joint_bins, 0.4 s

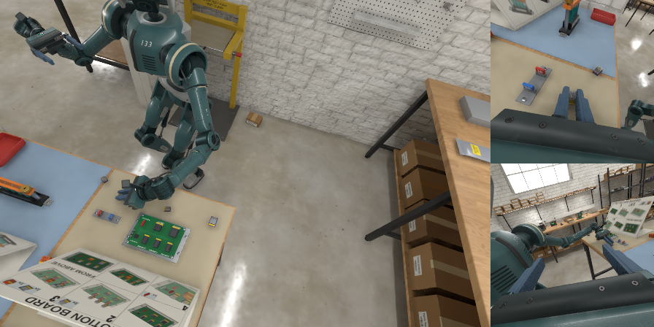R joints 39 32 -7 115 -58 79 -32, 369 -95 277, -15 99 -7, 99 15 -4, 110. L joints 29 47 0 73 -87 82 -65, 549 387 31, 46 -69 -56, -83 -55 -1, 13. Torso joints 358. Base. Camera 618 903 888, -49 -27 -83, -64 75 13

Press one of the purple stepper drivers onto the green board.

128 128 128 128 128 128 128 255 143 139 136 127 121 128 157 1 128 128 128 128
